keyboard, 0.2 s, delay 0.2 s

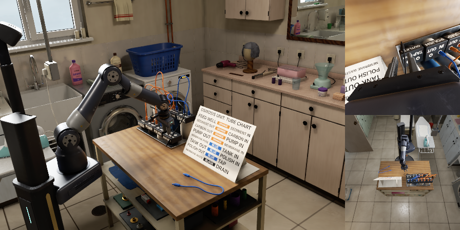R -85 798 1725, 4 94 34, -65 -23 72, 28. Base. Camera 935, -2 37 93, 100 6 0

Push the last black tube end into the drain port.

> a1
